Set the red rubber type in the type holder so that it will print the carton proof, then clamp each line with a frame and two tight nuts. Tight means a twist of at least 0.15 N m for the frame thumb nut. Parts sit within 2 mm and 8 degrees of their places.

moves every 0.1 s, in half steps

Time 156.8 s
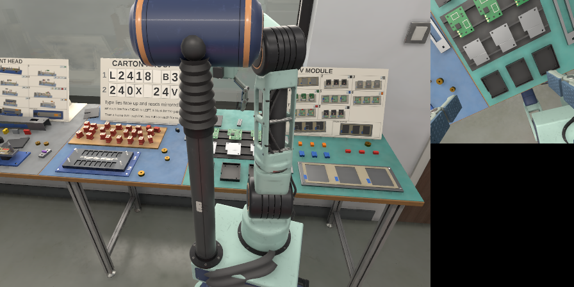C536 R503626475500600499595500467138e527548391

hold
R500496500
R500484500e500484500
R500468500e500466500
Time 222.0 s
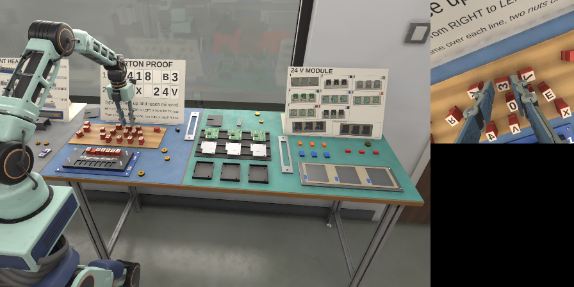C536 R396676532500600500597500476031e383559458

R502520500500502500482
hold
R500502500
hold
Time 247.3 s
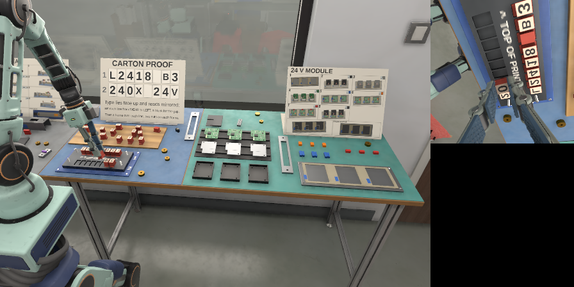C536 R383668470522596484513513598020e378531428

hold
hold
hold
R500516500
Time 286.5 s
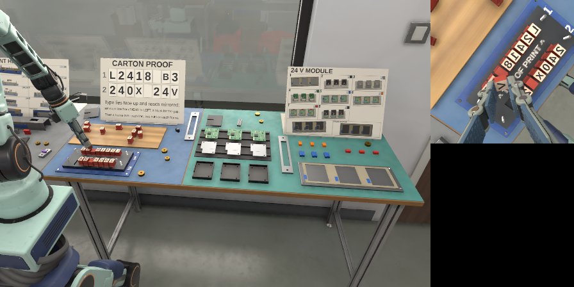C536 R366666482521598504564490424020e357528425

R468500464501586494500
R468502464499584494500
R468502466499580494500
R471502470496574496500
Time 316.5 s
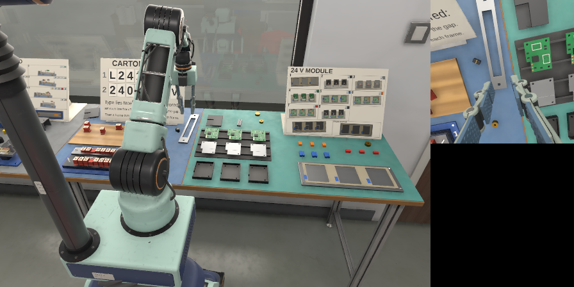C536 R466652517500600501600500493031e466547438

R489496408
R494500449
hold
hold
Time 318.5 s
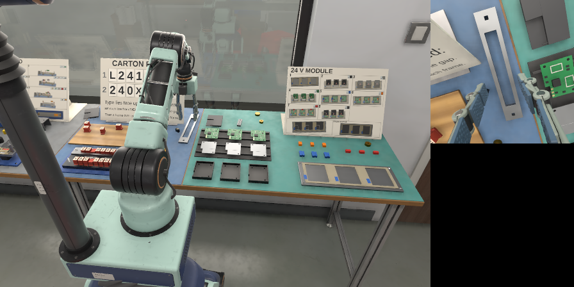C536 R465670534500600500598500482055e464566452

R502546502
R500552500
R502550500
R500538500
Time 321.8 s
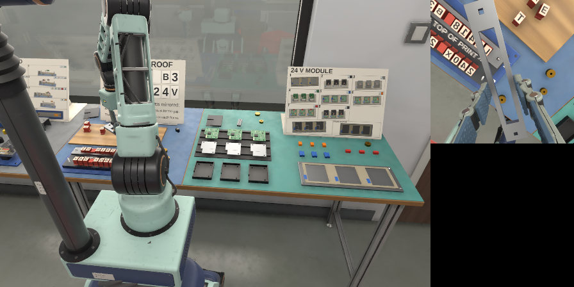C536 R408652476500600500562500579041e449531417

R381500470500430500500
R389504469500434502500
R412522478500448502500
R437542485500464502500
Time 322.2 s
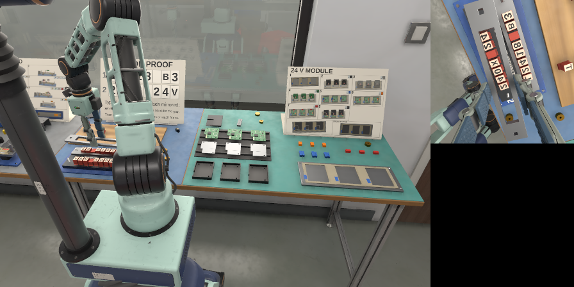C536 R385654470501600500518500598041e441535423

R467562492500482502500
R490572497500494502500
R500560500
R502538502
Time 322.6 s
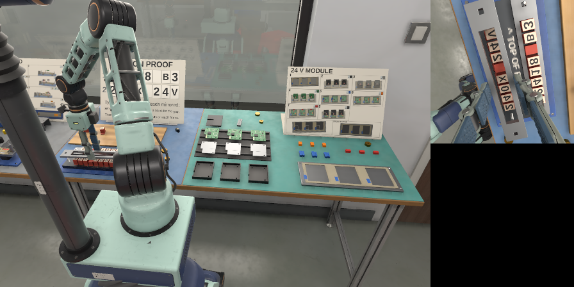C536 R380667468500600499509501600041e436542431

R500516500
hold
hold
hold
R500500500
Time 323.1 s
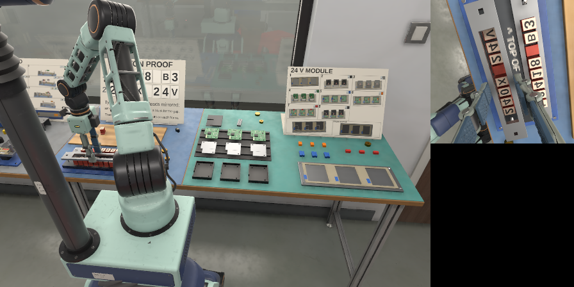C536 R380670469500600500509500600041e435543432

R498504500500502500500
R496508500500504500500
R494510499500504502500
R496506502500504502500
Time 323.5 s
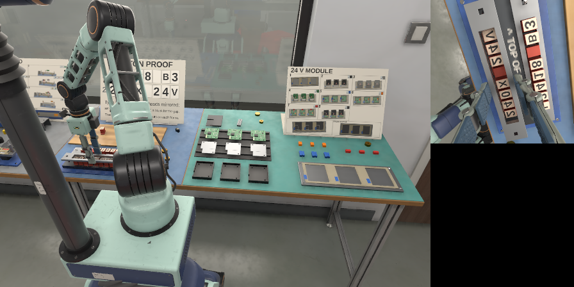C536 R379672469500600499511501599041e435543432

R500504500
R500504500
R500508500
R500510500
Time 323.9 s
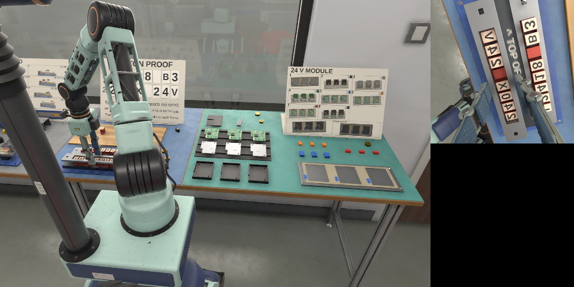C536 R379673469499600499512501599041e434544433

R500510500
R500510500
R500510500
R500510500
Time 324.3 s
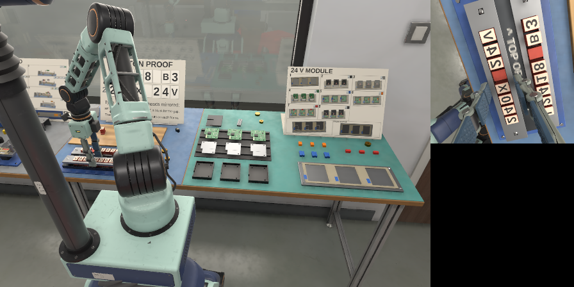C536 R379676469499600499512501599041e433545434

R500510500
R500510498
R500508498
hold
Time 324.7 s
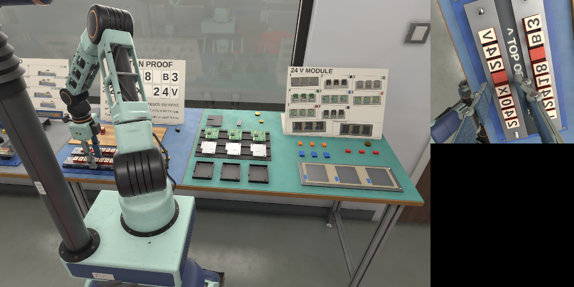C536 R379678469499600500512500599041e433546435

hold
R500502500500500500510
R500502500500500500509
hold
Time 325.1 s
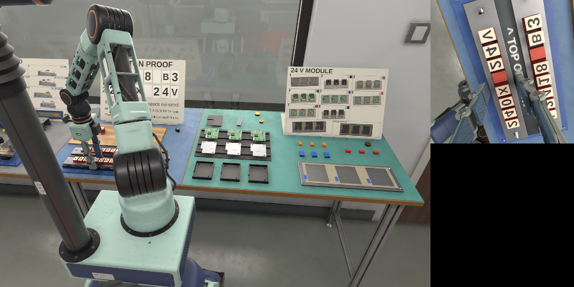C536 R379678469499600500512500599051e433546435

hold
R500488500
R500468500
R502438500
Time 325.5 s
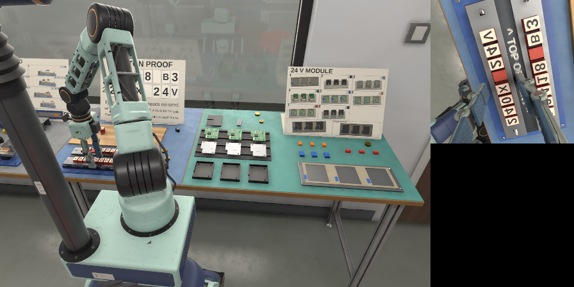C536 R379675469499600500512500599050e434545433

R502408500
R517400494500496498485
R542416487500492498500
R575442481498488500500
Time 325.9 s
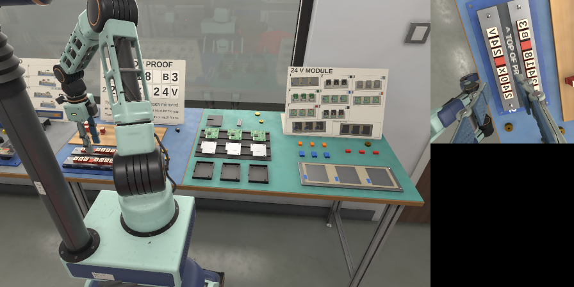C536 R383655467500600501510499600041e441535423

R604474476498484500500
R620494472498480498500
R625500466498478498500
R618506470500480498500
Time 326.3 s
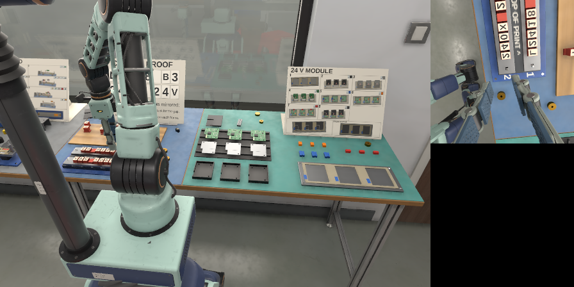C536 R408652461499600500496500600035e452526409

R602518474500484498500
R575538483498488498500
R541560491
R517564496500498498500
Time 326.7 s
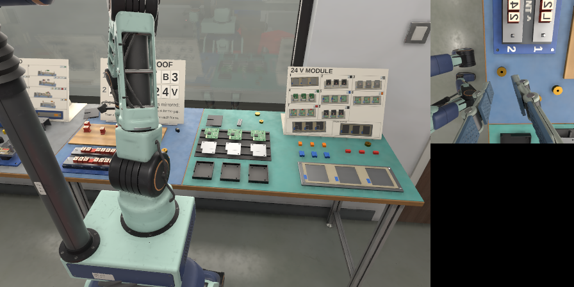C536 R424658457499600500487500599035e457526406

R504548498500498498500
R500526500
hold
R500502500
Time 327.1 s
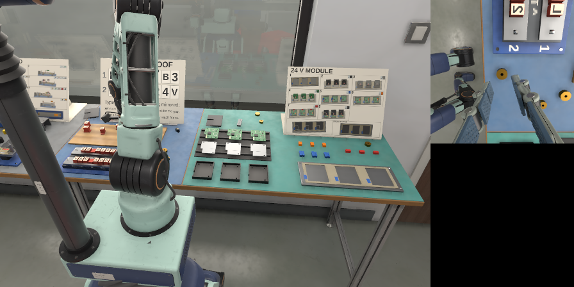C536 R425667457500600500486500599035e457528412

hold
hold
R500508500
R498516500
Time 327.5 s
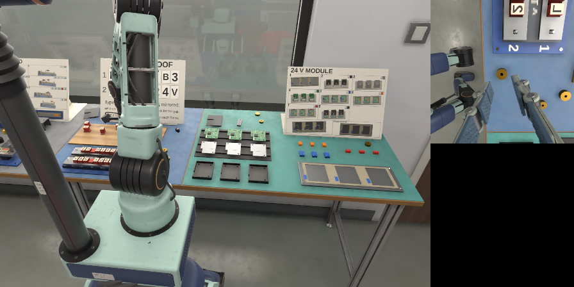C536 R425668457500600500486500599035e457528413

R498532500
R498546500
R500552500
R500550498
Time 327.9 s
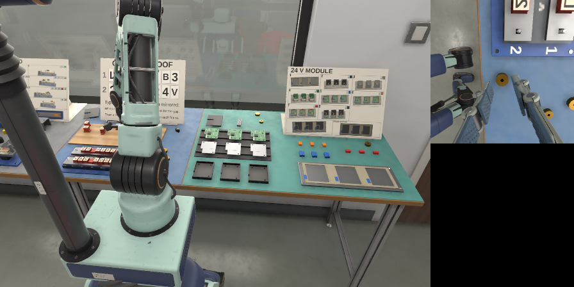C536 R425677457500600500486500599035e455532421

R498536498
R498522500500500500480
hold
R500502500
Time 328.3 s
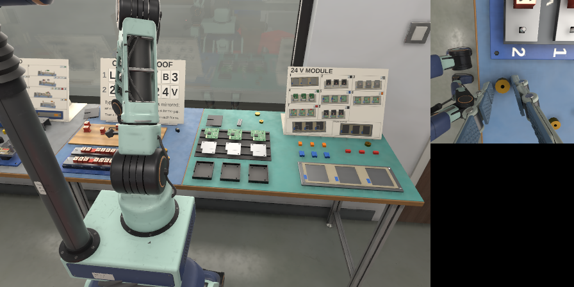C536 R424682457500600500486500599029e453535425

hold
hold
hold
R502498500
R502482500500500500490
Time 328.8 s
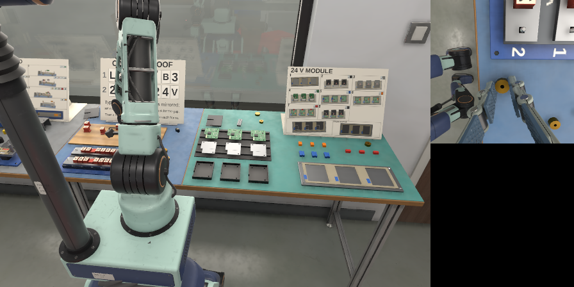C536 R425682457500600500486500599022e453535425

R500458500
R498428500
R498404500
R490396501
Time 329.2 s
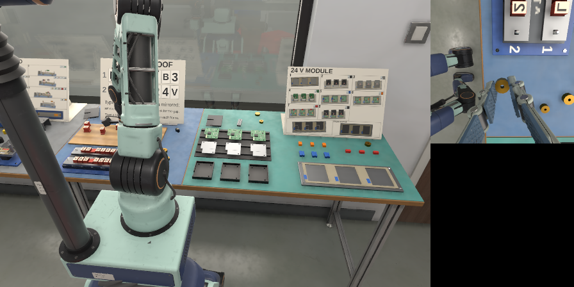C536 R424671457500600500486500599022e457528413

R475402503500498500500
R442432511498494500500
R411462520498490500500
R390486525498486500500
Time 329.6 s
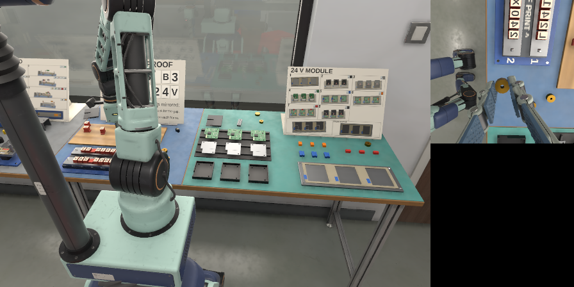C536 R413652459501600500482500598022e454525406

R378496526500486502500
R374500526502486502500e463536572
R374500526502486502500
R376500528502486502500
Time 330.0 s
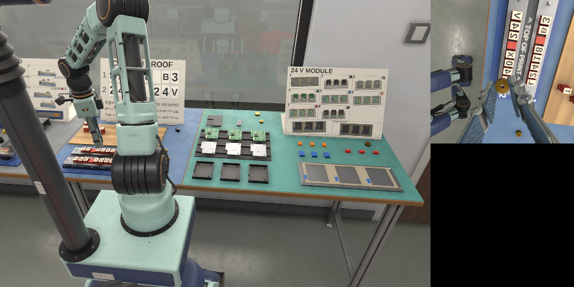C536 R386652465501600500471501596022e445533422

R376500526502486502500
R380502526502486502500
R384506525502486502500
R409522520502488502500
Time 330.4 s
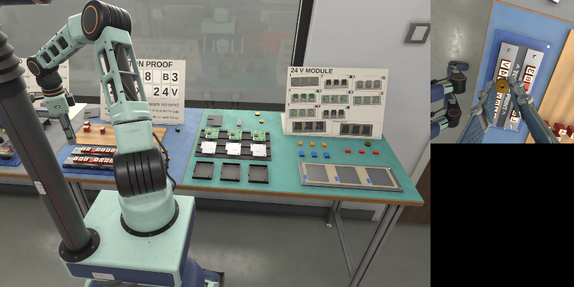C536 R360652470501600500461501592022e430545433

R436542513502492502500
R467564508
R489574505
R500560502
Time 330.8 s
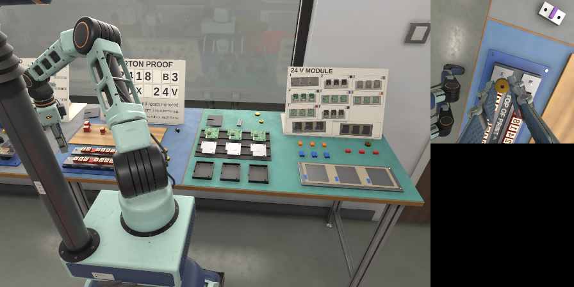C536 R351665472501600500458500591022e421555439

R502540498
R502518498
hold
hold
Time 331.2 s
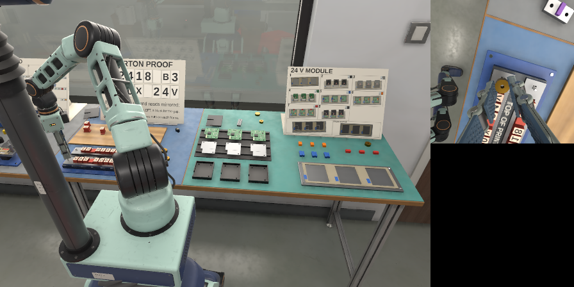C536 R351670472500600500458500591022e421557440

R500500500
hold
R500504502
R500508502
R498510502
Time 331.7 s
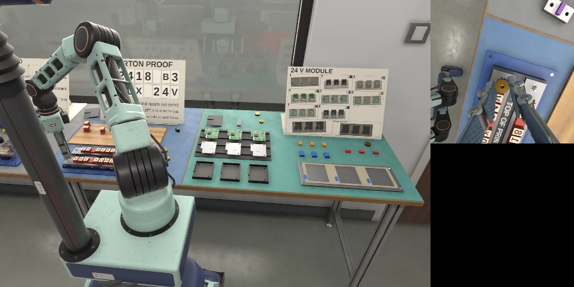C536 R351671472500600500458500591022e420557440

R498508500
R498506500
R498506500
R498504500
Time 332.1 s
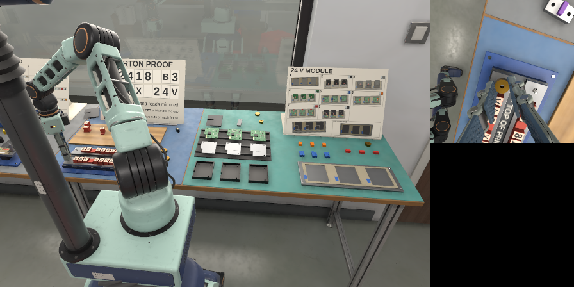C536 R351673473500600500458500591022e420558440

R498506500
R498508500
R498510500
R498502500
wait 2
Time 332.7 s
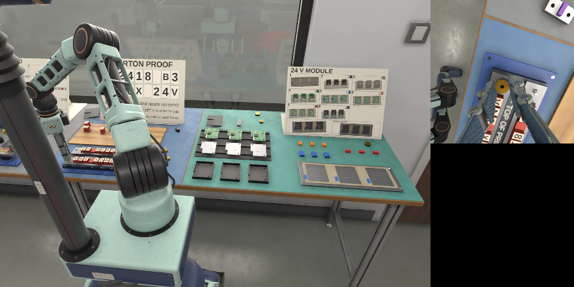C536 R350673473500600500458500591022e419558440

R500500500
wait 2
R500500500
R502502498
hold
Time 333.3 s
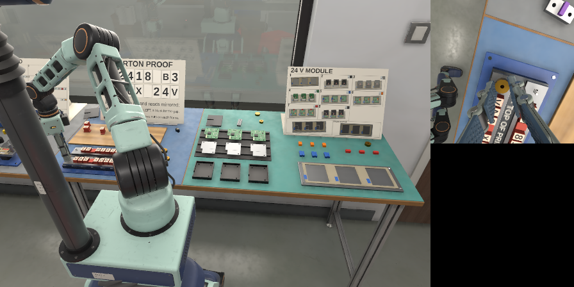C536 R351673472500600500458500591022e419558440

R502502502
hold
R500502504
R498500502
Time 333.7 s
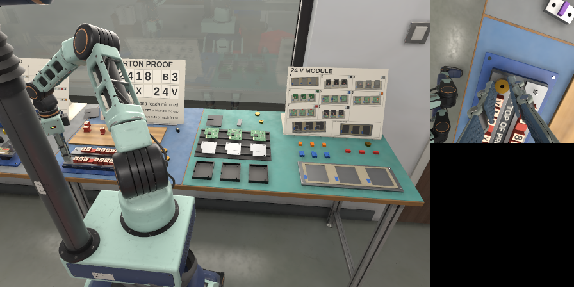C536 R350674473500600500458500591022e419559441

R498500500
R498500500
R498500498
R500500496
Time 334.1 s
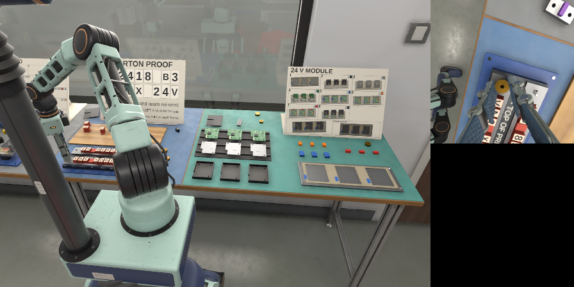C536 R350674472500600500458500591022e419559441

hold
R502500500
R504502500
R502502502
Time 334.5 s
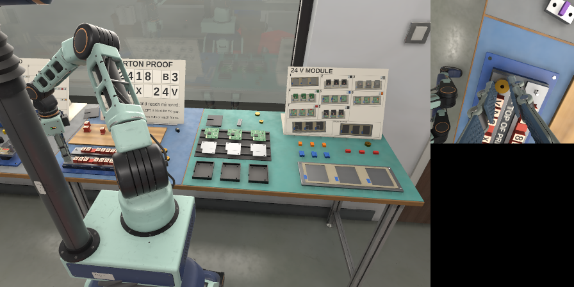C536 R351674472500600500458499591022e419558440

hold
R500502500
R500506500
R500506500
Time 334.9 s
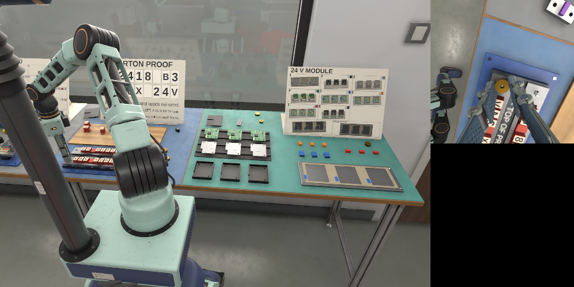C536 R350675472500600500458500591022e419559441

hold
hold
R500502500498546500500
R500502500498592500500
